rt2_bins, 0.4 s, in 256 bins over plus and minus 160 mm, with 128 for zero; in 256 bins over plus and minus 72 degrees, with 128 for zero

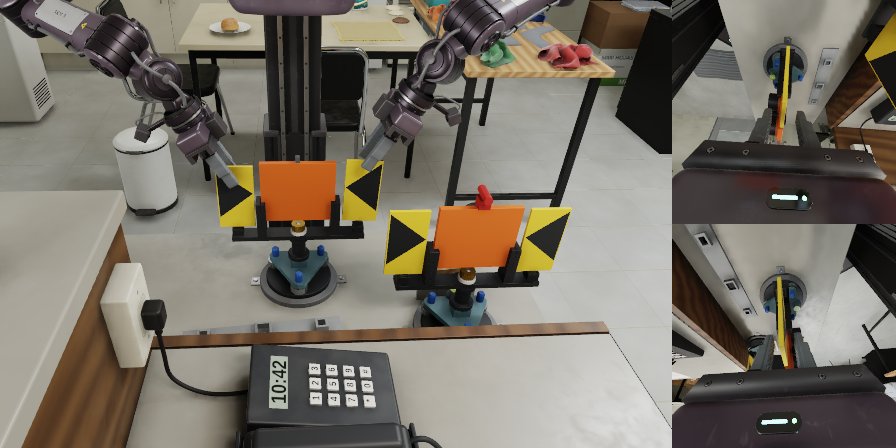R 335 -118 262, 0 50 -87, -100 1 0, 28. L 336 131 295, 0 -53 -85, 100 0 0, 34. Base. Camera 1193 -2 764, -81 7 -58, 7 100 3

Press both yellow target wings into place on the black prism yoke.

0 128 128 128 128 128 128 190 128 129 111 129 128 128 176 128 128 128
